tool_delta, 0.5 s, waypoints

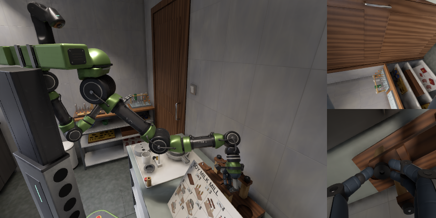R 321 630 570, 0 100 1, -1 -1 100, 25, tips 0 -22 144, 12 20 146, -12 21 146. L -304 464 1257, 66 33 67, -26 94 -21, 126, tips 0 103 127, 12 -102 129, -12 -102 129. Base. Camera 805, 0 36 93, 100 1 0

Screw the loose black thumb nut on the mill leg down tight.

R499500501501500368499t500497501i500499501m500498501 L500500500t500500500i500500500m500500500 B500500500
